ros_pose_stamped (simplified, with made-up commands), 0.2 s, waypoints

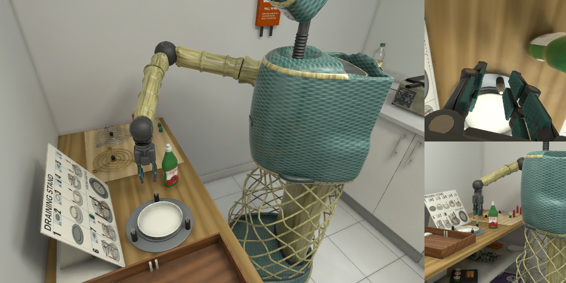R 641 107 127, 0 0 -100, -99 -16 0, 37. Base. Camera 443 948 845, -7 -84 -55, -100 7 2
pose: {position: {x: 0.6411, y: 0.1072, z: 0.1274}, orientation: {x: -0.760, y: 0.650, z: -0.002, w: 0.001}}
gripper: {position: 0.0375}
base: {forward: 0.0000, left: 0.0000, turn_left: 0.000}

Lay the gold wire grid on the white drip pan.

pose: {position: {x: 0.6756, y: 0.0688, z: 0.1422}, orientation: {x: -0.725, y: 0.688, z: -0.002, w: 0.001}}
